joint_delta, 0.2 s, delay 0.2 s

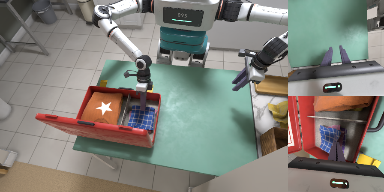R joints 110 25 -121 98 -104 54 -16, 585 -103 56, 48 5 -87, -87 -10 -49, 3. L joints 122 73 -108 109 112 -91 -47, 404 323 162, 2 -20 -98, -99 -12 0, 30. Torso joints 284. Base. Camera 979 109 932, -46 -23 -86, -29 95 -9

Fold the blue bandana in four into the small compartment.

R495501499503500500502502 B500500500
